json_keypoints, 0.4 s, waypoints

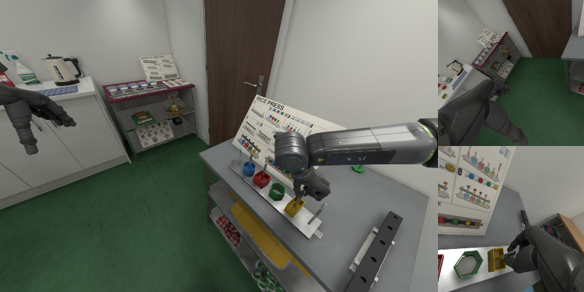R 383 -308 114, -1 -1 -100, -6 -100 1, 1, tips 15 37 125, 16 60 125, 7 45 65, -10 41 58, -22 41 52. L 472 370 324, 0 0 -100, -100 0 0, 96, tips 15 12 123, 21 -106 124, 4 -106 125, -13 -107 122, -28 -104 102. Base. Head -6 33. Camera 132 -8 529, 78 -8 -62, -10 -100 1
{"right": {"points": [384.9, -307.7, 233.8, 383.8, -298.1, 113.8, 382.6, -318.6, 113.9], "thumb": [15.2, 36.7, 124.6], "index": [15.9, 59.9, 125.4], "middle": [6.6, 44.7, 64.8], "ring": [-9.5, 41.1, 57.7], "little": [-21.6, 41.2, 52.1]}, "left": {"points": [472.5, 370.5, 443.7, 414.2, 370.3, 323.8, 530.2, 370.3, 323.6], "thumb": [15.1, 12.0, 123.1], "index": [21.1, -105.7, 124.2], "middle": [4.0, -106.2, 125.3], "ring": [-12.5, -106.9, 121.5], "little": [-28.1, -104.4, 102.2]}, "base": [0.0, 0.0, 0.000], "head": [-0.097, 0.568]}

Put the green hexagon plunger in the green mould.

{"right": {"points": [384.7, -307.9, 233.4, 384.0, -292.9, 113.3, 382.1, -324.2, 113.5], "thumb": [15.1, 29.1, 124.6], "index": [14.8, 65.0, 125.5], "middle": [6.6, 44.7, 66.8], "ring": [-9.5, 39.1, 60.6], "little": [-20.6, 39.2, 55.0]}, "left": {"points": [472.4, 370.0, 443.9, 414.1, 370.1, 324.1, 530.1, 370.1, 323.8]}}
